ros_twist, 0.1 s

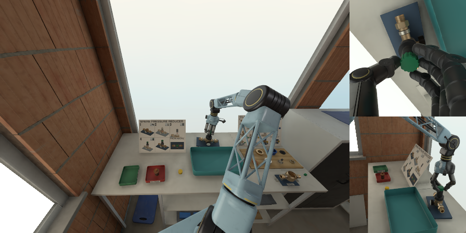R 678 -434 158, 0 0 -100, -62 78 1, 34, tips 0 -26 175, 30 17 175, 0 31 178, -30 16 175. Camera 23 171 858, 78 -30 -55, -36 -93 0

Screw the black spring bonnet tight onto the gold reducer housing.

twist: {linear: {x: 0.000, y: 0.004, z: -0.001}, angular: {x: -0.02, y: -0.07, z: -1.75}}
gripper: {position: 0.019}
thumb: {thumb_x: 0.000, thumb_y: 0.000, thumb_z: 0.000}
index: {index_x: 0.000, index_y: 0.014, index_z: 0.001}
middle: {middle_x: 0.000, middle_y: 0.000, middle_z: 0.000}
ring: {ring_x: 0.000, ring_y: 0.013, ring_z: -0.001}
